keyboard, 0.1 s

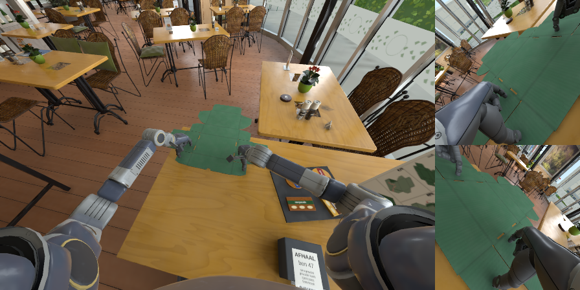R 124 640 402, 0 100 0, -12 0 99, 55, tips 16 -1 124, 15 95 125, 6 43 74, -10 40 66, -21 39 60. L -177 640 470, 0 100 0, -54 1 -84, 52, tips 15 -1 124, 15 -94 126, 6 -44 74, -10 -40 66, -22 -39 60. Base. Head -3 52. Camera 656, 0 78 62, 100 0 0

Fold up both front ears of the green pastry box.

R> d1 s2 q1 x3 thumb 0 1 0 L> s7 q1
